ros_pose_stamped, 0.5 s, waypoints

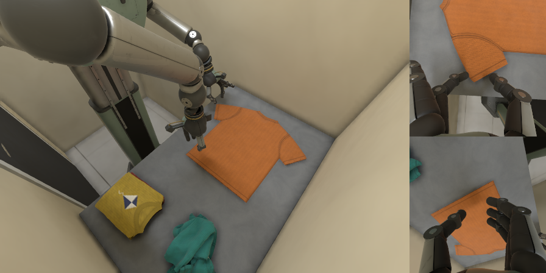R 397 38 180, -1 -1 -100, -91 41 0, 38, tips 0 -32 145, 23 25 146, 0 25 146, -23 25 146. L 248 362 68, 48 0 -88, 0 -100 0, 38, tips 0 31 145, 23 -101 130, 0 -25 147, -23 -101 130. Base. Camera 692 -236 785, -39 42 -82, 75 66 -2
right_pose: {position: {x: 0.3972, y: 0.0380, z: 0.1797}, orientation: {x: 0.543, y: -0.840, z: 0.001, w: 0.004}}
right_gripper: {position: 0.0384}
right_thumb: {thumb_x: 0.0000, thumb_y: -0.0315, thumb_z: 0.1450}
right_index: {index_x: 0.0230, index_y: 0.0246, index_z: 0.1464}
right_middle: {middle_x: 0.0000, middle_y: 0.0246, middle_z: 0.1464}
right_ring: {ring_x: -0.0230, ring_y: 0.0246, ring_z: 0.1464}
left_pose: {position: {x: 0.2481, y: 0.3621, z: 0.0682}, orientation: {x: -0.969, y: 0.000, z: -0.249, w: 0.000}}
left_gripper: {position: 0.0382}
left_thumb: {thumb_x: 0.0000, thumb_y: 0.0311, thumb_z: 0.1452}
left_index: {index_x: 0.0230, index_y: -0.1013, index_z: 0.1304}
left_middle: {middle_x: 0.0000, middle_y: -0.0248, middle_z: 0.1469}
left_ring: {ring_x: -0.0230, ring_y: -0.1013, ring_z: 0.1304}
base: {forward: 0.0000, left: 0.0000, turn_left: 0.000}

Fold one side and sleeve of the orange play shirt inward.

right_pose: {position: {x: 0.3423, y: 0.0529, z: 0.0629}, orientation: {x: 0.711, y: -0.703, z: -0.001, w: 0.002}}
right_gripper: {position: 0.0332}
right_thumb: {thumb_x: 0.0000, thumb_y: -0.0259, thumb_z: 0.1452}
right_index: {index_x: 0.0230, index_y: 0.0244, index_z: 0.1470}
right_middle: {middle_x: 0.0000, middle_y: 0.0244, middle_z: 0.1470}
right_ring: {ring_x: -0.0230, ring_y: 0.0244, ring_z: 0.1470}
left_pose: {position: {x: 0.2489, y: 0.3584, z: 0.0547}, orientation: {x: -0.971, y: -0.001, z: -0.239, w: -0.001}}
left_gripper: {position: 0.0340}
left_thumb: {thumb_x: 0.0000, thumb_y: 0.0270, thumb_z: 0.1446}
left_index: {index_x: 0.0230, index_y: -0.1036, index_z: 0.1281}
left_middle: {middle_x: 0.0000, middle_y: -0.0245, middle_z: 0.1464}
left_ring: {ring_x: -0.0230, ring_y: -0.1036, ring_z: 0.1281}
base: {forward: -0.0002, left: 0.0000, turn_left: 0.000}
